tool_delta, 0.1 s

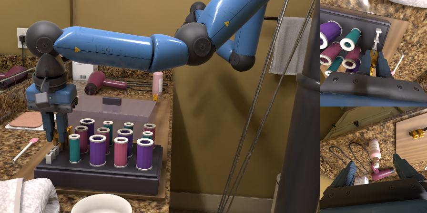R 82 203 1483, -39 92 6, -16 0 -99, 94. L -222 293 688, 1 98 17, -100 0 6, 18. Base. Camera 399, 2 29 96, 100 -6 0

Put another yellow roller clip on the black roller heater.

R500500500 L502500509500500500492 B500500500
